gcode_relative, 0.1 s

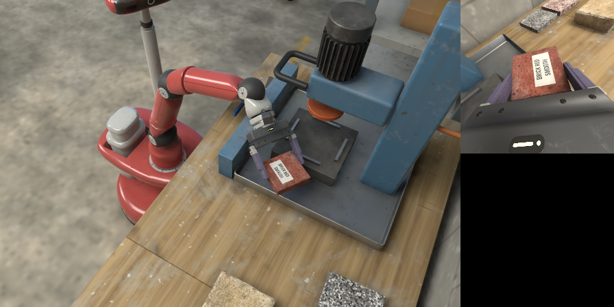R 646 -173 962, 72 -48 -50, -56 -83 0, 100. Camera 821 -764 1849, -29 51 -81, 87 50 1

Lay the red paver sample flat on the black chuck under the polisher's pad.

G91 G1 X0.2 Y5.5 Z0.9 A-0.1 B0.0 C0.8 S89.8
